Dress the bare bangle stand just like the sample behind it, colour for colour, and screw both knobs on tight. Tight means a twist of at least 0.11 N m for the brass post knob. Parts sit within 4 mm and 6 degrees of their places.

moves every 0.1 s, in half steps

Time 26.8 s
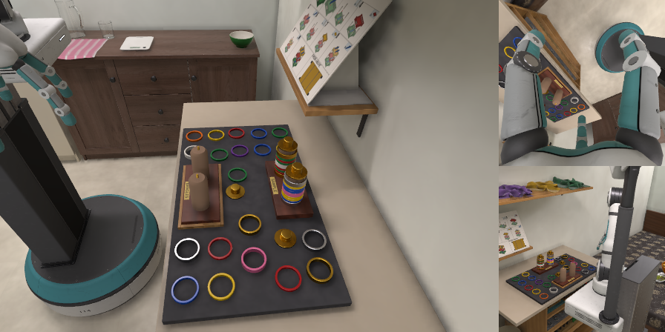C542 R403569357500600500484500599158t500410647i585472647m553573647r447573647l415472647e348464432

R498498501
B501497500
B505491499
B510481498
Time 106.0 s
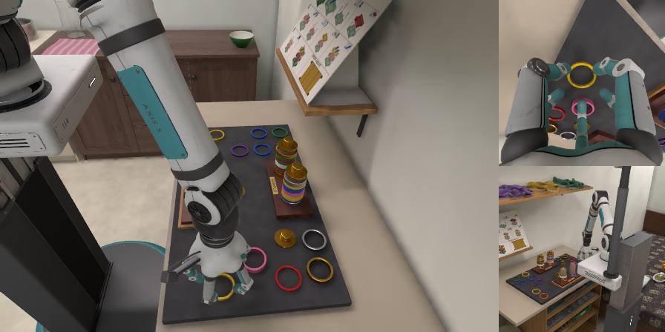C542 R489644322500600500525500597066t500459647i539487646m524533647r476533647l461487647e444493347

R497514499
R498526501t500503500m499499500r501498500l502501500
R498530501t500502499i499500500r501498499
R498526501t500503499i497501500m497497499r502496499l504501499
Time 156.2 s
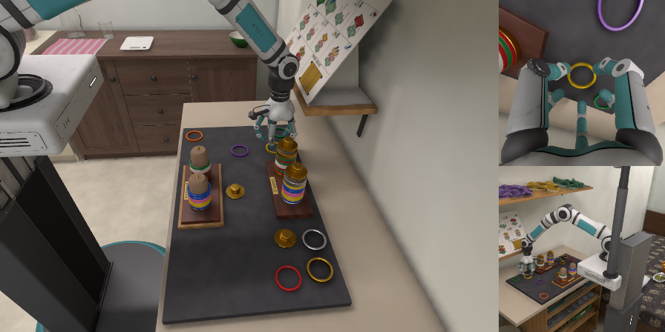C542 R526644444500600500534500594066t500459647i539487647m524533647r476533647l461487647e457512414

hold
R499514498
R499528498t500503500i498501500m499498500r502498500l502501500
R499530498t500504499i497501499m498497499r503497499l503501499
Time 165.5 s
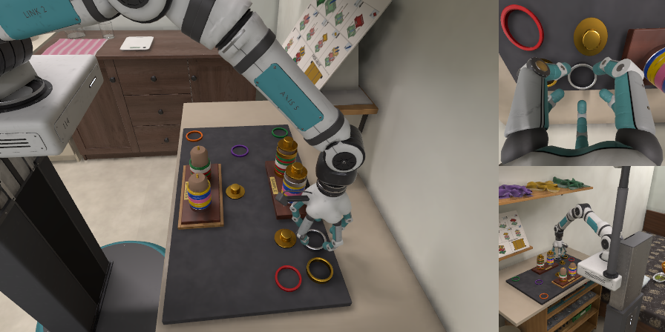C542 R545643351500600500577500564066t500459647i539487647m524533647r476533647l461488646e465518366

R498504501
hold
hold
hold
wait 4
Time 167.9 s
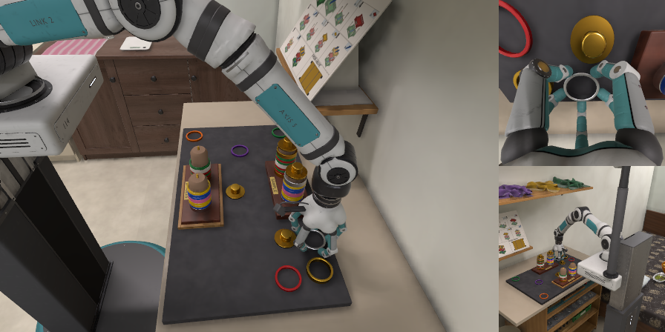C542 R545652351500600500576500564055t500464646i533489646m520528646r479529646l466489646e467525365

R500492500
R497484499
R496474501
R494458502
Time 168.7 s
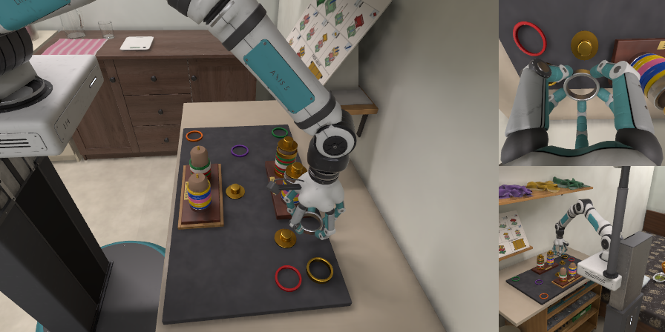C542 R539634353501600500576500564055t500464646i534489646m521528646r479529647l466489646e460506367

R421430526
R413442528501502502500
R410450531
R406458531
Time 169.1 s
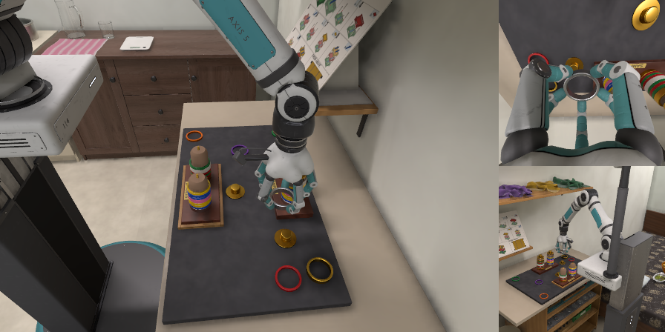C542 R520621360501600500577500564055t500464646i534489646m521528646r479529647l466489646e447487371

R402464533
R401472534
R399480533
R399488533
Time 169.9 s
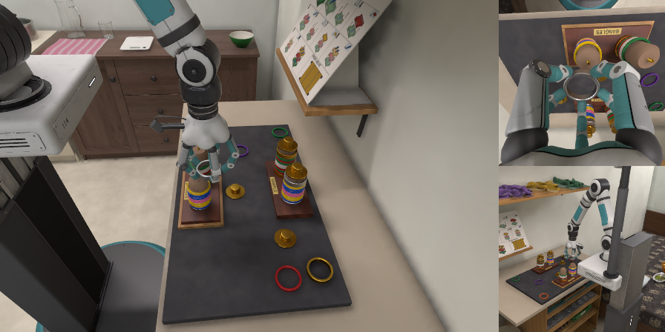C542 R478615375500600500577500564055t500464646i534489646m521528646r479529647l466489646e421467378

R462510511
R477508505
R487504502
R493500500
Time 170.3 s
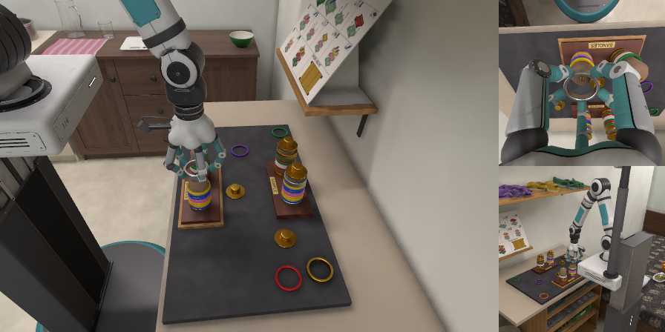C542 R472617376500600500577500564055t500464646i534489646m521528646r479529647l466489646e420467379

Rt500503500i495502499m496497499r503495498l503500500
hold
hold
hold
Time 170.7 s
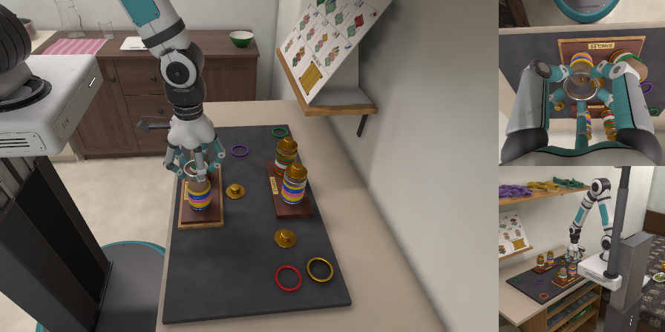C542 R472617377500600500577500564055t500463647i533489647m520528646r478528646l466488646e420467379

hold
Ri495502498m498497499r505496498l504502499
R499500498
hold
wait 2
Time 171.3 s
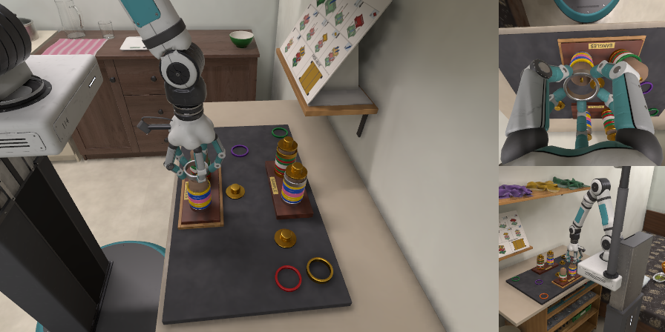C542 R472617377500600500577500564055t500463647i533489646m520528646r479528646l466489646e420467379

R499514498
R497530499
R499538498
R499540498t500503499i496501499m498497499r503497499l503501499
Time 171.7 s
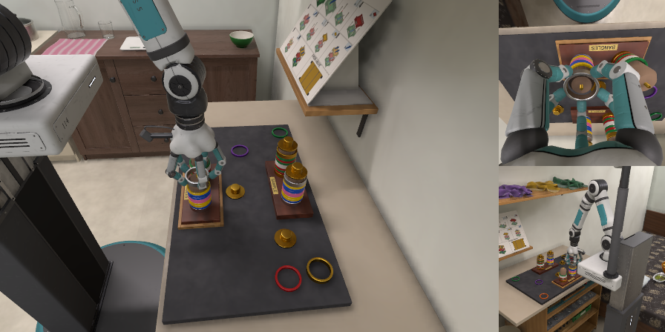C542 R472624377500600500577500564055t500463647i533489646m520528646r479528646l466489646e425470379

R497532499t500501500i499500500m499499500r501499500l501500500
R497520499t500499500i501500500m500501500r500501500l499500500
Rm500501500
Rt500499500i501500500m501501500r499501500l499500500
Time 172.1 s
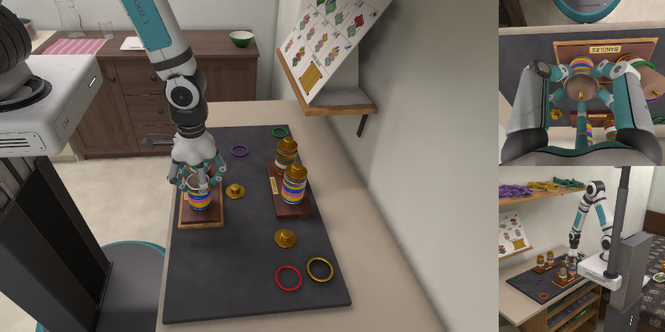C542 R472628377500600500577500564057t500462647i535489647m521529646r478530647l465489647e430472378

Rt500499500l499500500
R499500498t500497500i503499500m502502500r498502500l497499500
Rt500497500m502502500
Ri503499500m502503500r498503500
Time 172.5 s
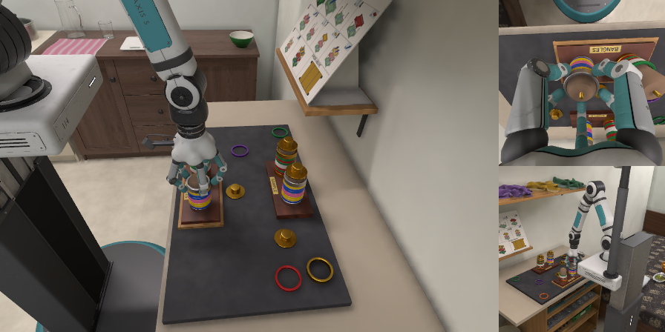C542 R472628377500600500577500564062t500459647i537488647m523531646r477531647l463488647e430473378

R498490497i502499500l498499500
R499472496m501502500
R512456485500504500500
R533446466500508500500
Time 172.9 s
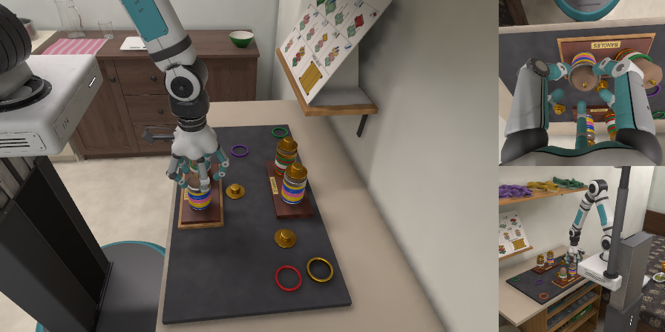C542 R474621374500600500578500562066t500459647i539487647m524533647r476533647l461487647e426470378

R552456449500512500500
R566486437500514500500
R573516433500516500500
R571534434500516500500
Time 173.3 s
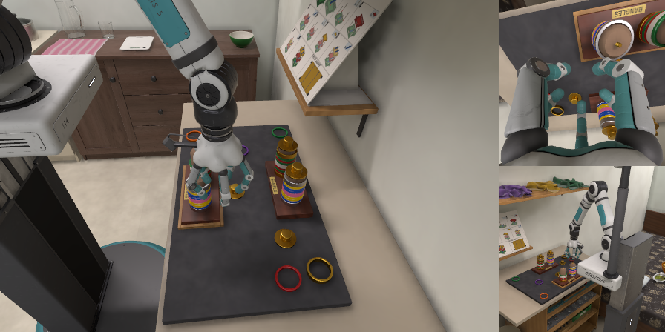C542 R489620361500600500585500553066t500459647i539487647m524533647r476533647l461487647e430473372

R567542434499516498500
R564546437499518498500
R563548439499518498500
R564550441499516498500
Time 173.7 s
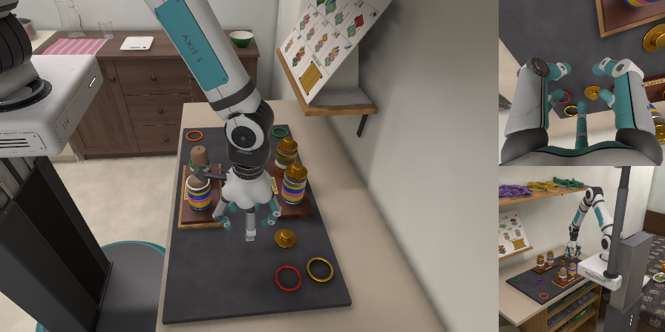C542 R504631347500600500591500541066t500459647i539487647m524533647r476533647l461487647e444485364

R565550438499516498500
R565548438499516498500
R563542439499516498500
R559532444499514498500
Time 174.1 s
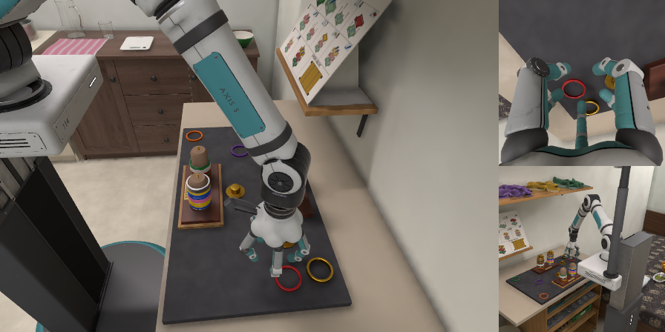C542 R519641333500600500595500530066t500459647i539487647m524533647r476533647l461487647e454501356

R548520454499510498500
R534510468
R519502482
R511498491
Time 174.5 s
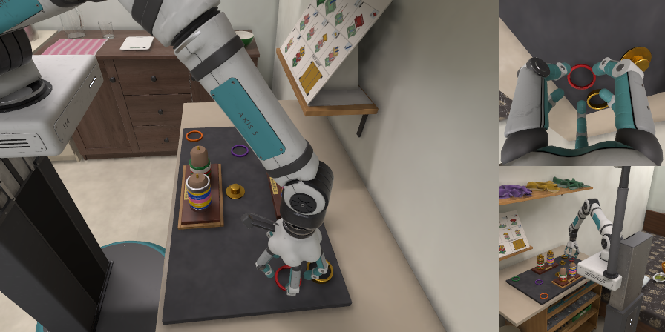C542 R526644327500600500596500527066t500459647i539487647m524533647r476533647l461487647e457509353

R504498495
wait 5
R498498501
hold
hold
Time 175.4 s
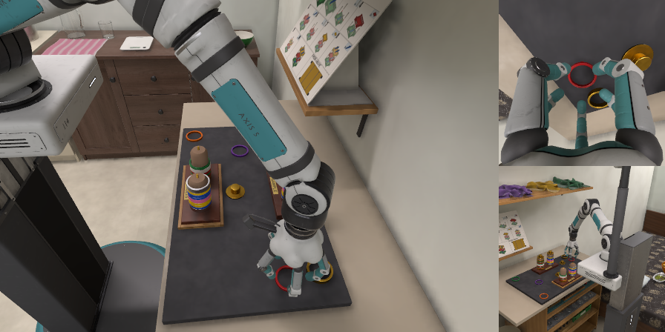C542 R526644327500600500596500527066t500459647i539487647m524533647r476533647l461487647e458510352

R499512503
R499528503t500502500i498501500m499499500r502498500l502501500
R498532501t500503499i497501499m498497499r503497499l503501499
R497526499i496501499r503497499l504501499
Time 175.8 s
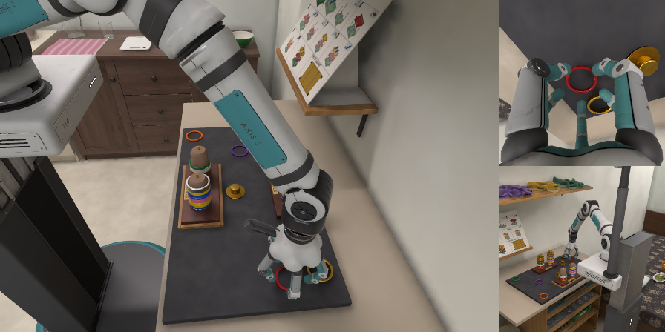C542 R526649327500600500596500527063t500460647i537488647m523532646r477532647l462488647e459513352

R497520499t500501500i499500500m500499500r501499500l501500500
R498516501t500502500i498501500m499498500r501498500l502501500
R498510501t500500501i501500501m500500501r500500501l500500501
Rt500502500i497501500m498498500r502497500l503501500
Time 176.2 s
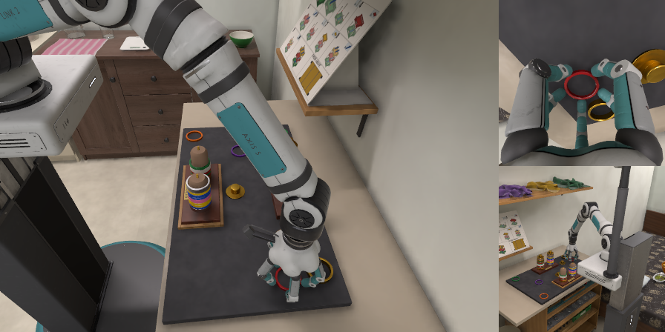C542 R526653327500600500596500527059t500462647i536488646m522530646r478530647l464488646e460516352

Rt500501500i499501500m500500501r501499500l501500500
Rt500504500i496502500m498497500r503496500l504501500
Rt500505500m497496500r503496500l504502500
Ri496502500m500499500r503496500l504502500
Rt500501499i498501499m498498499r502498499l502501499
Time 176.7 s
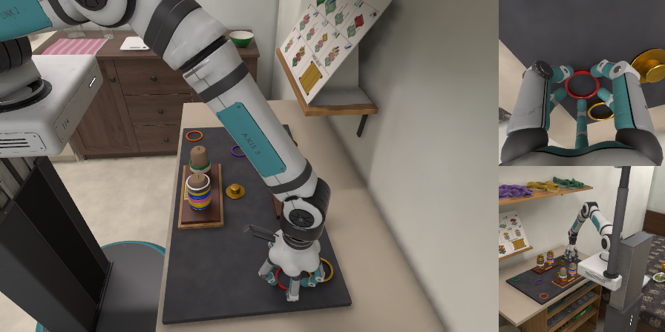C542 R527653327500600500596500527055t500465647i535489647m522529647r479529647l466489647e460516352

Rt500502499i497501499m497497499r503497499l503501499
hold
Rr502497499
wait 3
R496498501
R496496501
R497490499
R497482499
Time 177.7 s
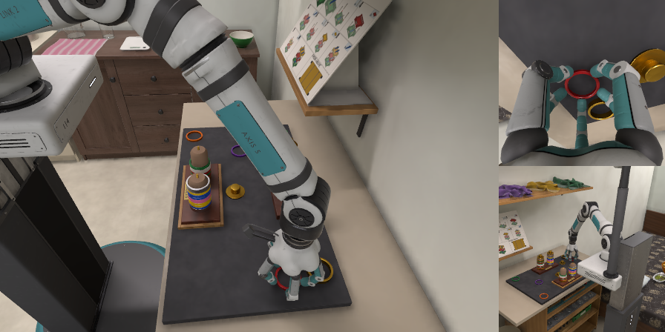C542 R526651327500600500596500527055t500465647i534489647m521529647r479528647l466489647e460515352

R497474502
R489462512
R480452525
R464446548
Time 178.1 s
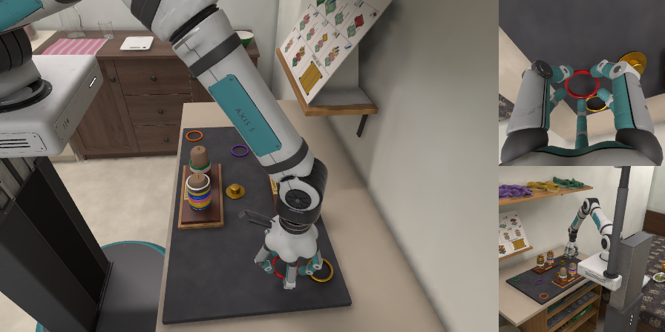C542 R523643331500600500596500527055t500465647i534489647m521529647r479528647l466489647e457508354

R450444566
R444446575
R441452577
R441456577
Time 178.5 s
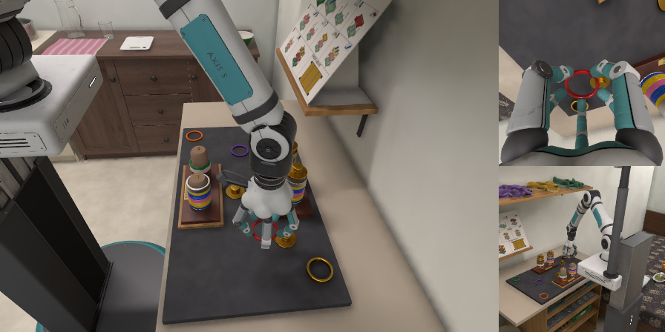C542 R511632347501600499596500527055t500465647i534489647m521529647r479528647l466489647e449492363

R439458578
R439460578
R439464581l504500499
R439466581
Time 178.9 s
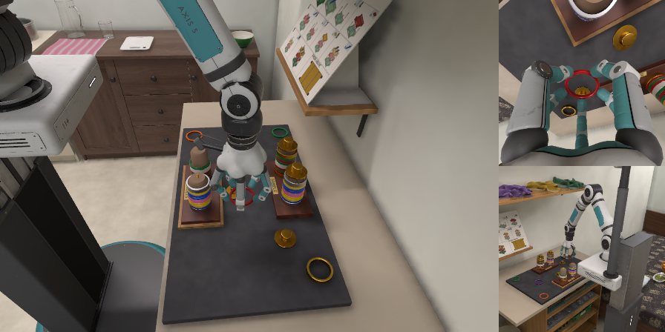C542 R498624365501600499596500527055t500465647i534489647m521529647r479528647l466489647e439480372

R438468580501502502500
R438470580
R439474581
R437476582
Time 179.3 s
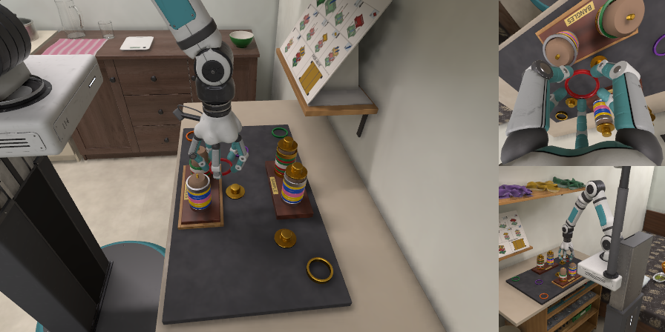C542 R484618384500600499597500526055t500465647i534489647m521529647r479528647l466488647e428471381

R437480582
R439488578
R446496571
R459502551
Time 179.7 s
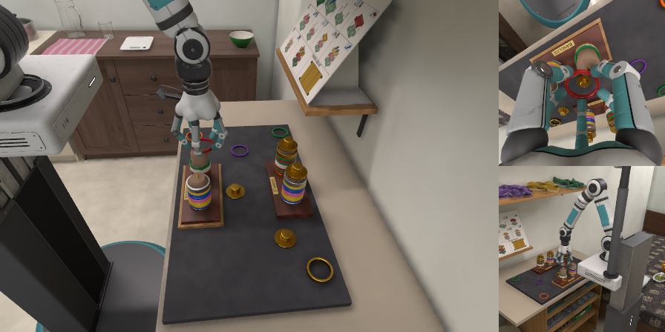C542 R472616401500600499596500526055t500465647i534489647m521529647r479528647l466488647e419467388

R475506531m499496498
R487506516
R493506507
hold
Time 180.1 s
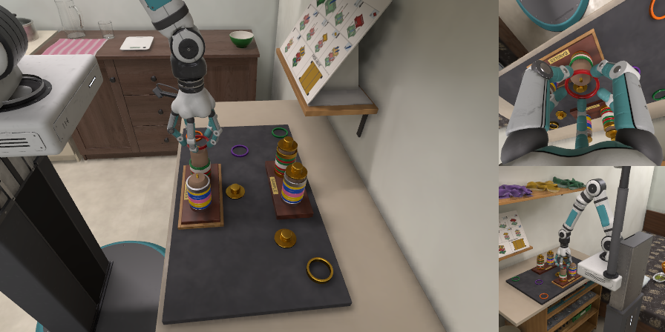C542 R469617404500600499597500526055t500465647i534488647m522529646r479528647l466488647e419467391

R497500499
hold
Rm498498499
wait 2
R499498496
R498498494
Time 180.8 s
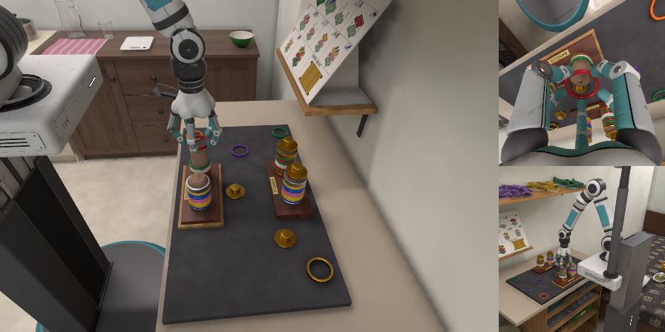C542 R469617404500600500596500526055t500465647i534488647m521529646r479528647l466488647e419467391

hold
hold
hold
R498512497
R498526497m498497500r502497499l503502499
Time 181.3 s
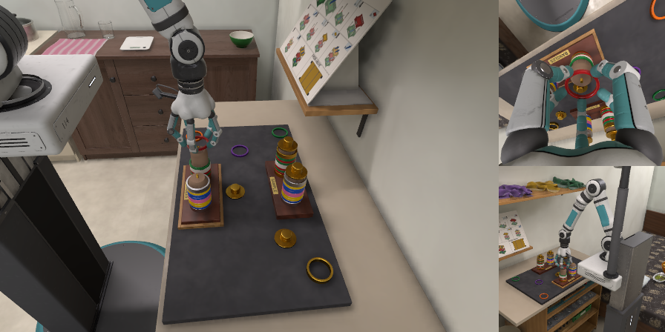C542 R469618404500600500596500526055t500465647i534488647m521529646r479528647l466488647e420467391

R499536498
R499540498
R499542498
R498540497t500502499i498501499m499498499r501498499l503501499
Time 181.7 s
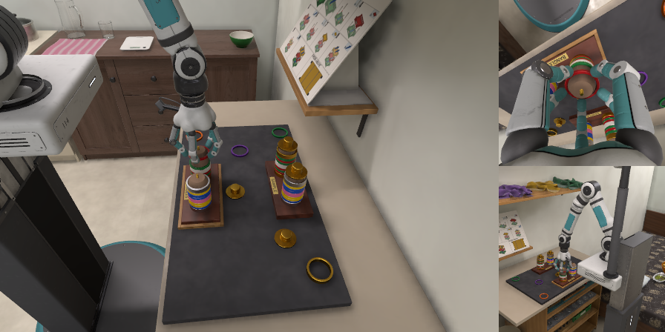C542 R469627404500600500597500526055t500465647i534488647m521529647r479528647l466489647e428472393

R498530497t500501500i499500500m500499500r500499500l501500500
R499518498t500499500i501500500m500501500r500501500l499500500
Rm500501500
R499500498t500499500i501500500m501501500r499501500l499500500
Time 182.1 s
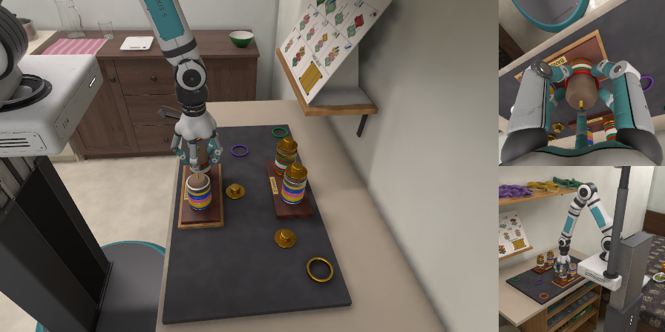C542 R469632404500600500596500526057t500464647i535488647m522530647r479529647l465489647e432475394

Rt500499500i501499500m501501500r499501500l499499500
Rt500497500i503499500m502503500r498503500l497499500
Rt500495500i504499500m502503500r497504500l496499500
Rt500496500
